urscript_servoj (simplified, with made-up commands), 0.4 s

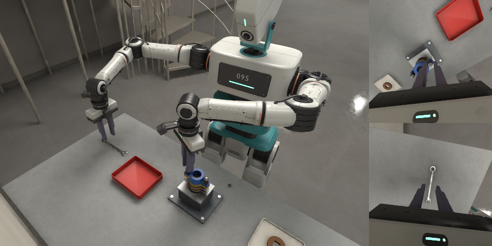R joints 99 76 -108 89 -88 81 -72, 435 -494 922, 0 0 -100, -100 9 0, 35. L joints 103 2 -97 75 -76 87 -140, 465 -45 1016, -1 0 -100, -52 -85 0, 21. Torso joints 396. Base. Camera 952 241 1671, -66 -41 -63, -53 85 1
right: servoj([1.7312, 1.3349, -1.8907, 1.5613, -1.5321, 1.4061, -1.2603])
right: rq_move(185)
left: servoj([1.7900, 0.0364, -1.6965, 1.3029, -1.3177, 1.5236, -2.4420])
left: rq_move(213)
set_torso([0.396])
set_base([0.000, 0.000, 0.0000])

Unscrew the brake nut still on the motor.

left: servoj([1.7890, 0.0409, -1.6988, 1.3133, -1.3235, 1.5148, -2.4324])
left: rq_move(255)
set_base([0.000, 0.000, -0.0002])
